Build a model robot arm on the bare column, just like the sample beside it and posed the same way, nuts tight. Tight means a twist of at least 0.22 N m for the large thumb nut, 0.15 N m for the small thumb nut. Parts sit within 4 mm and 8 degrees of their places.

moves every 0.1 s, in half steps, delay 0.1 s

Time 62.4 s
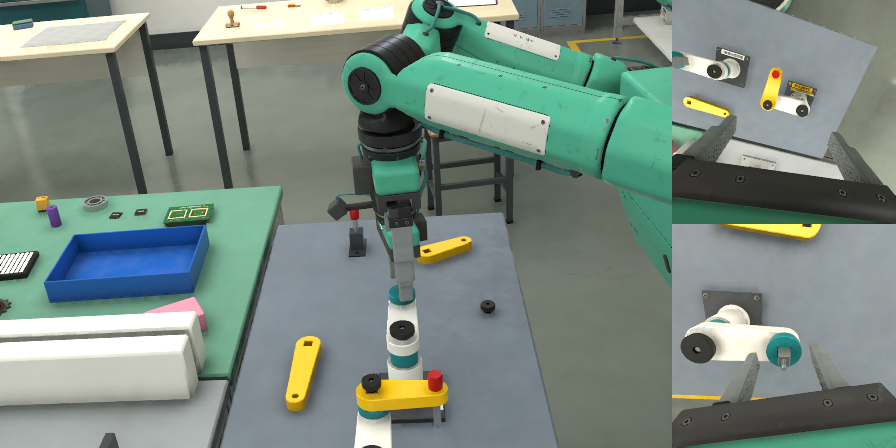C529 R509684536500600501484500599061e536605622 L505628459500600500504500400110e582587409

R504400507500494500500
R508416520500494500500
R513460548500494500500
R518508577500494500500
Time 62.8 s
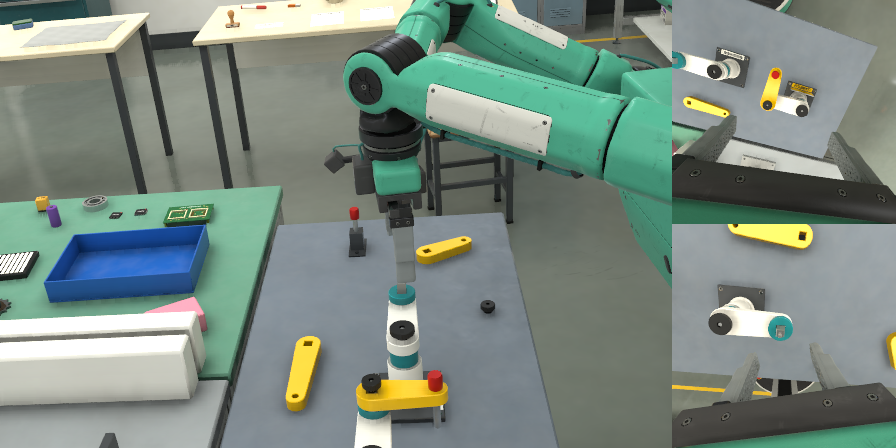C529 R510668541500600501480499598061e542598628 L505627459500600500504500400110e582587409

R522542595500494500500
R528558604500494500500
R529564605500496500500e531532593
R529564605500496500500e537534590
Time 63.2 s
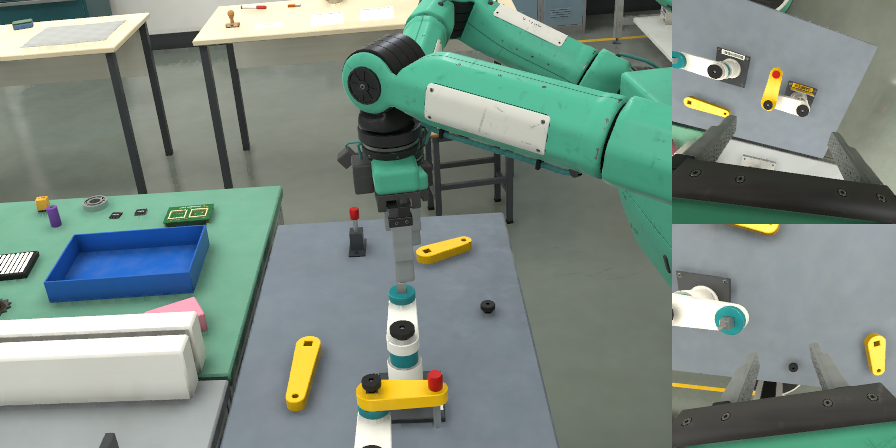C529 R516680563500600500476500597061e547604648 L505627460500600500504500400110e582587409

R529562605500494500500e541540588
R528564607500494500500e546544586
R526564605500494500500
R528564607501494501500
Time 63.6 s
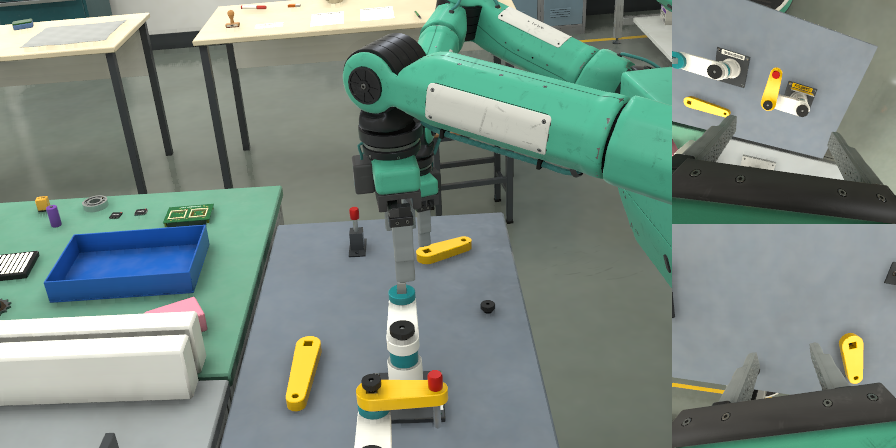C529 R522694586500600499471500596061e559613668 L505627460500600500504500400110e582587409

R526562605501494501500
R528564607501494499500e569550572
R528564598501494499500e568554562
R524560585e564564555
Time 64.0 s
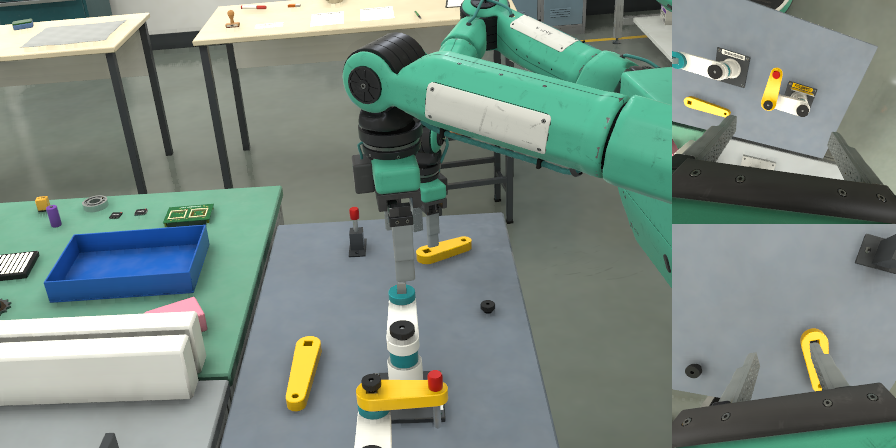C529 R528710611500600500466500594061e574625685 L505627460500600500504500400110e582587409

R516548560501496501500
R509532533
R504514510
R501502501
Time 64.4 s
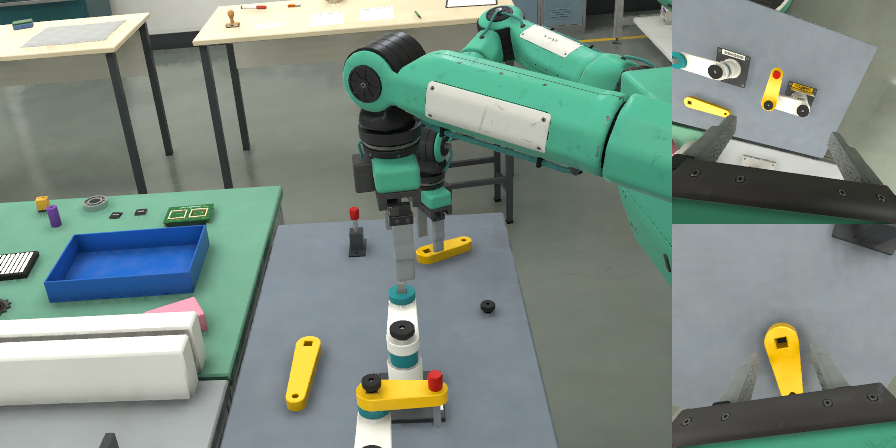C529 R530716618499600500465500594061e581632690 L505627460500600499504499400110e582587409

hold
hold
hold
hold
R500498497
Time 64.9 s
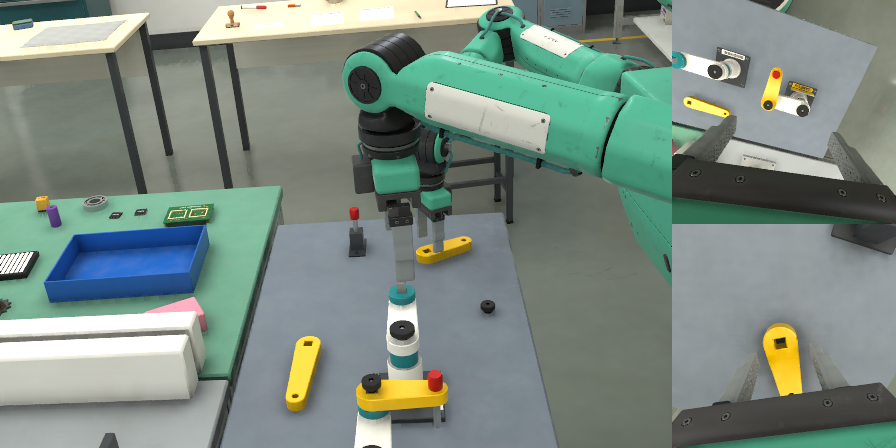C529 R530716618499600500465500594061e581632690 L505627460500600499504499400110e582587409

R501500496
hold
hold
hold
